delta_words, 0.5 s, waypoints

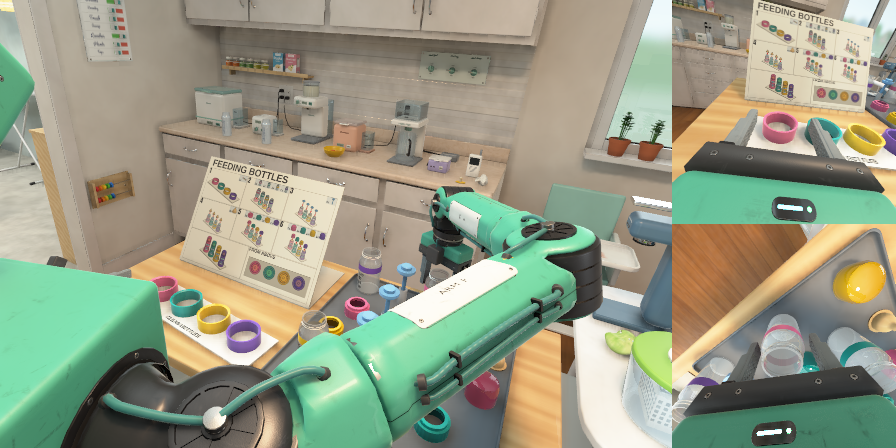R 268 504 776, 0 100 1, 59 1 -81, 72. L -410 512 745, 55 10 83, 83 1 -56, 76. Base. Camera 585, 3 42 91, 100 -6 0

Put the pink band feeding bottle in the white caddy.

R right 0 tipaway 0 close 48 B500500500
